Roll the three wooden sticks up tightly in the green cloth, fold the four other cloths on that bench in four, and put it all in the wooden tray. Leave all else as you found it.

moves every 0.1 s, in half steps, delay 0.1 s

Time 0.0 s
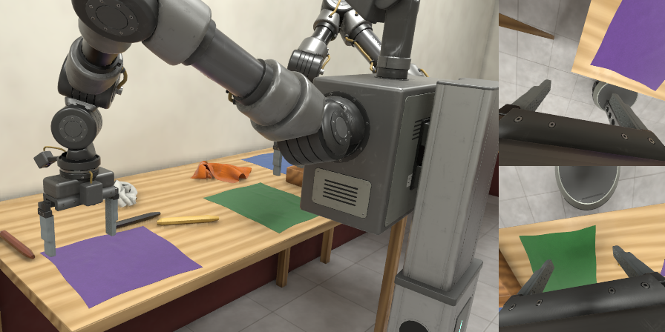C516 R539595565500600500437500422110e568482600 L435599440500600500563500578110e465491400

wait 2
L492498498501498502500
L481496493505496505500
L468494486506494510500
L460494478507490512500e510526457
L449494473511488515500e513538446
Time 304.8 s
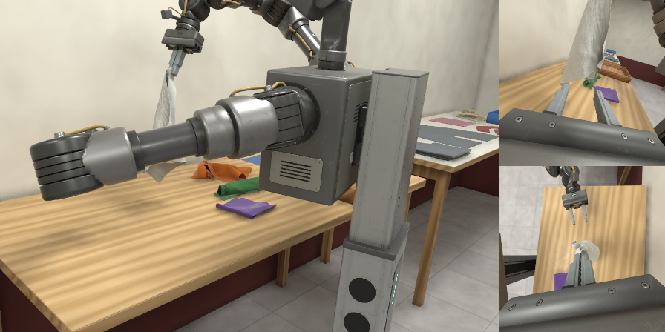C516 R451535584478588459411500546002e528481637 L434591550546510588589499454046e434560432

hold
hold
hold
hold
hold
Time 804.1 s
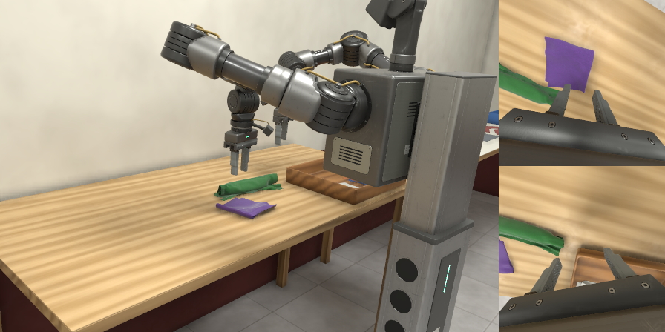C516 R542600678500600500533500594079e600509678 L504607585501600501444501417042e466513543

L511558490
L509558490505500497500
L509560490
L509560490504500499500e491544502
L508556494504498499500e497542505
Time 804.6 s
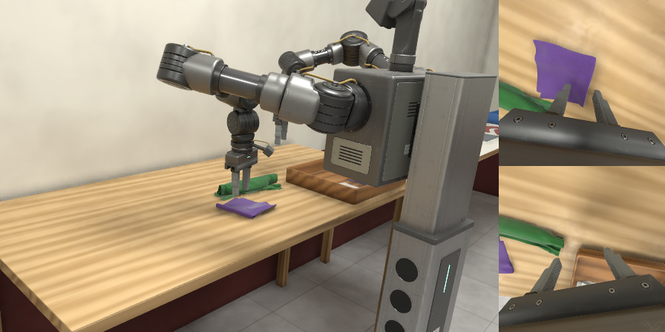C516 R542600678500600500533500594079e600509678 L506622583503600504445505417042e463526544

L505550495
L503542497
L502532499
L502522500
L500514500
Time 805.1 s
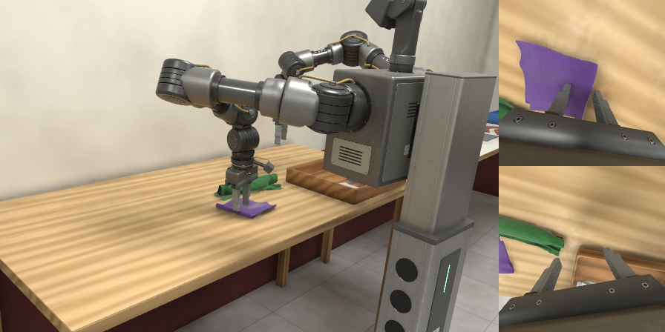C516 R542600678500600500533500594079e600510678 L507633582503600506446507416042e462535545

L500508500
L500504500
L500504500
L500508500
L500510500
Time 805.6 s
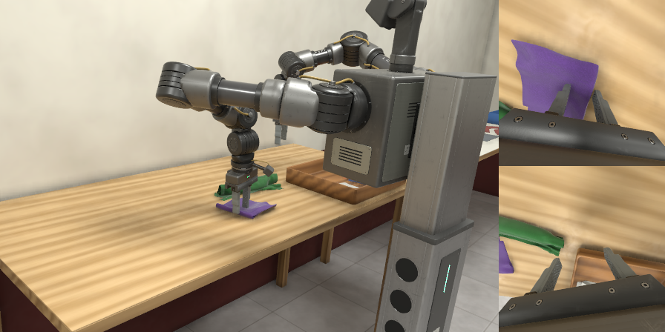C516 R542600678500600500533500594079e600510678 L507635582503600506446507416042e462538545

L500512500
L500510500
L500510500
L500508500
L500506498
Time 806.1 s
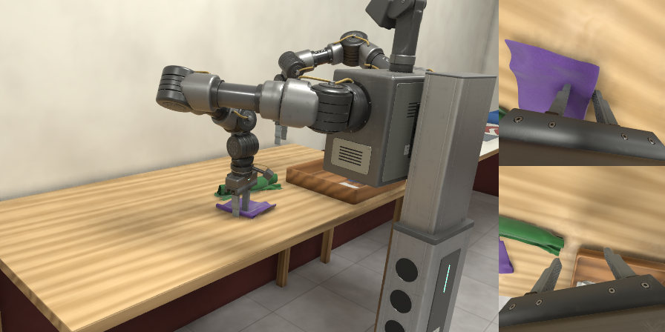C516 R542600678500600500533500594079e600510678 L507637582503600506446507416042e462540546

L500506498
hold
hold
L500506500500500498495
hold
L502506500
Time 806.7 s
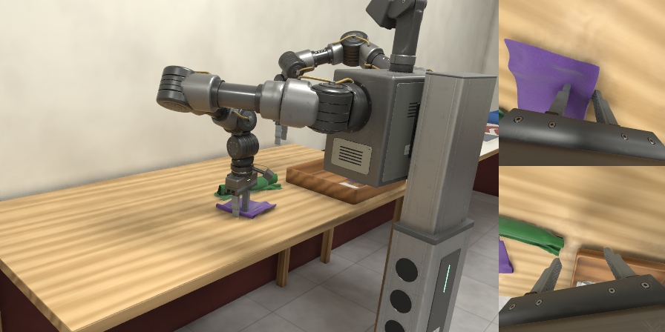C516 R542600678500600500533500594079e600510678 L507637582503600505446506416038e462540546

hold
L503506503502500499494
L505506505
L506506508502500499492
L508506510
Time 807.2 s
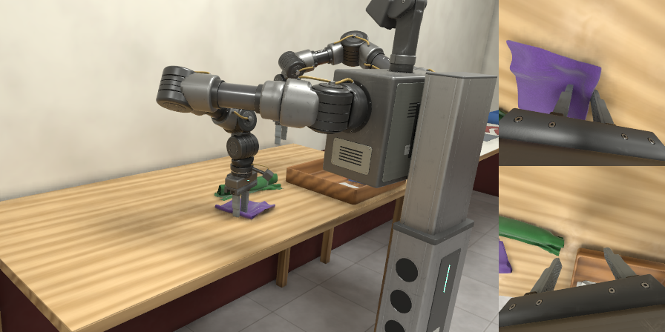C516 R542600678500600500533500594079e600510678 L507638582503600505445506416026e462540546

L506506508500500498494
L506506510
L504506507502500499493
L504506507
L503506505500500500495
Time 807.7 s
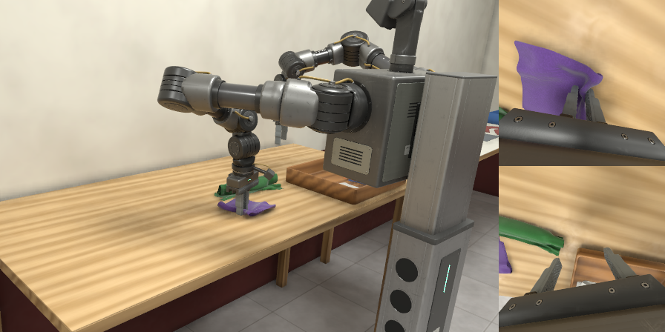C516 R542600678500600500533500594079e600510678 L508638584504600506445507417015e462540547

L503506505
L505506505500500500494
L504506507
L505508505
L503508505
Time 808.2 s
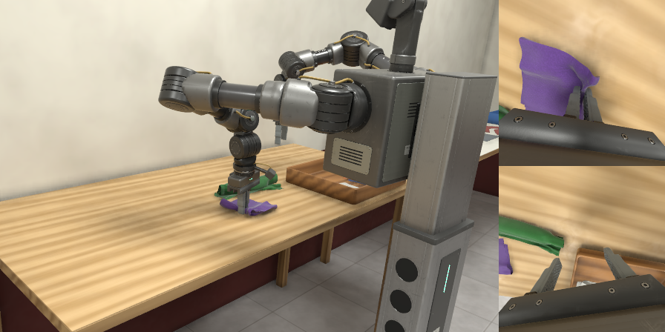C516 R542600678500600500533500594079e600510678 L509637585503600507445507417008e463540549

L505506505
L505506505
L505506505
hold
L501502502
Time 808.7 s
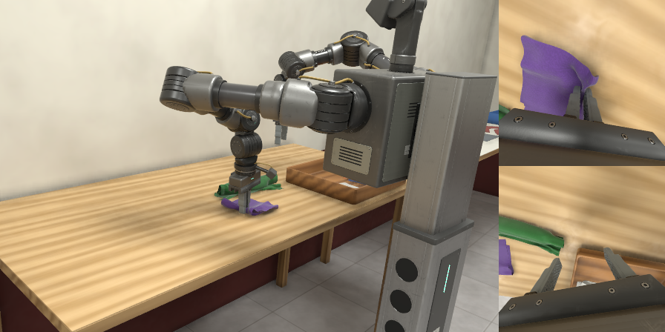C516 R542600678500600500533500594079e600510678 L510637586503600507445507417008e463540550

L500500500
L500498500498500500500
L500498500
L500496500
hold
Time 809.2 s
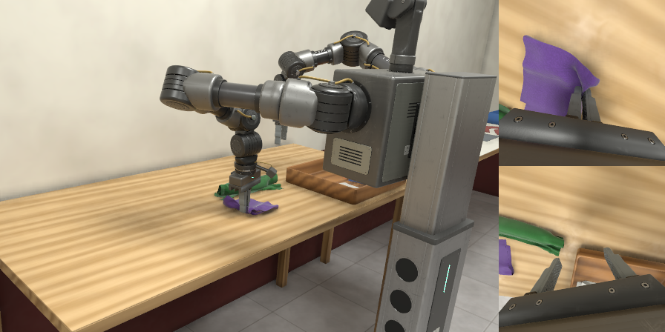C516 R542600679500600500533500594079e600510678 L510637586504600506445507416005e463540551

hold
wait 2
L502498500
L502494500
L501488502
L501484502498500501500
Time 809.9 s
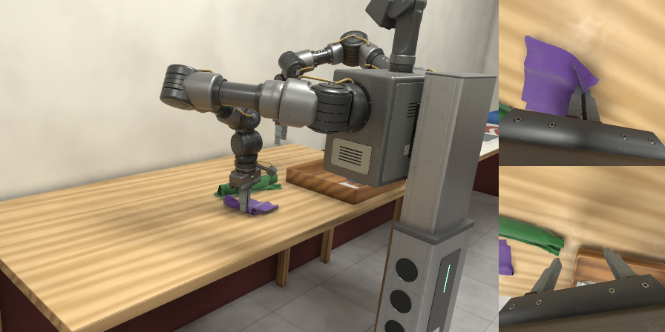C516 R542600679500600500533500594079e600510678 L510636586504600506445507416004e464539551

L503478505
L503474505497500503500
L503474505497500503495
L503474505495500503500e506470516
L503472505e507468512
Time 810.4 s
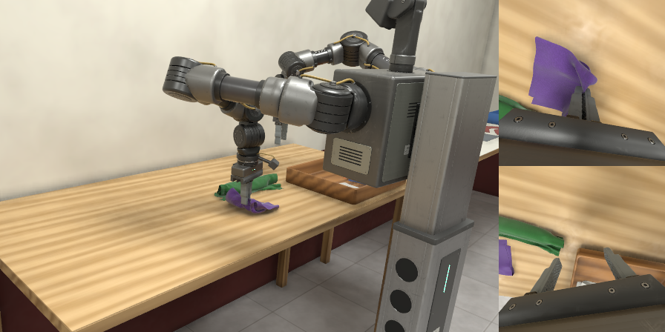C516 R542600679500600500533500594079e600510678 L511630588502600504445504416003e465534554

L503474503498500501500e509468513
L503476503498500501500e508476510
L503478505498500501500
L503480505498500501500
L501484502498500501500
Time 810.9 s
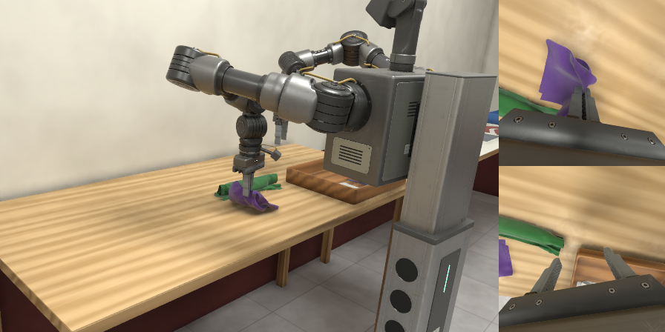C516 R542600678500600500533500594079e600509678 L511623589500600501445501416003e467527557

L501490502
L502494500
hold
hold
hold
L500494500
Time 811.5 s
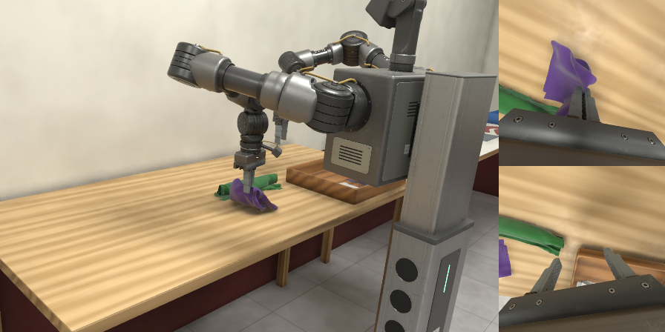C516 R542600678500600500533500594079e600509678 L512622589500600500445500416003e468525558

L500488500
L501476502
L501466502
L503456503
L503450503
